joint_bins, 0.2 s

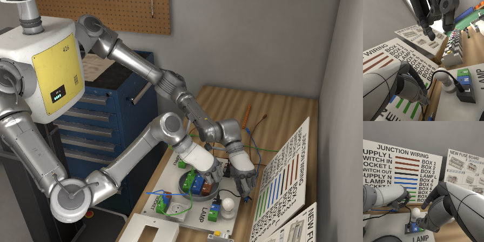R joints 46 30 -55 107 16 -88 101, 681 -53 167, 15 31 -94, 91 -42 1, 14, tips 15 29 135, 17 72 136, 7 48 79, -11 43 71. L joints 48 23 -51 72 56 -31 -6, 775 4 57, 21 -26 -94, -61 72 -34, 0, tips 19 -46 123, 19 -58 124, 7 -49 67, -11 -47 60. Torso joints 800. Base. Camera 912 -895 966, -30 77 -56, 94 35 -3

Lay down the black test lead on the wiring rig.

133 141 132 132 149 149 103 35 128 128 128 128 128 128 128 128 129 128 128 128 126 124 130 125 117 128 137 1 128 128 128 128 128 128 128 128 128 128 128 128 129 128 128 128
